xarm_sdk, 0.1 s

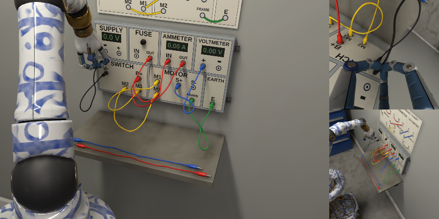R 644 222 1058, 41 0 -91, -5 100 -2, 1, tips 0 -14 133, 3 1 134, -8 4 135. Base. Camera -290 -312 1456, 85 25 -47, 30 -95 5
arm.set_servo_cartesian([643.8, 222.4, 1058.0, -178.6, 24.2, -176.3])
arm.set_gripper_position(6)
arm.move_thumb(0.0, -13.9, 133.4)
arm.move_index(3.0, 0.6, 134.2)
arm.move_middle(-7.5, 3.8, 134.6)
base.move(0.0, 0.0, 0.0)

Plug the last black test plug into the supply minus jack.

arm.set_servo_cartesian([645.3, 222.5, 1065.4, -179.5, 26.5, -177.7])
arm.set_gripper_position(3)
arm.move_thumb(0.0, -9.4, 131.1)
arm.move_index(-4.0, -2.5, 129.1)
arm.move_middle(-0.3, -0.3, 129.5)
base.move(0.1, 0.0, 0.0)
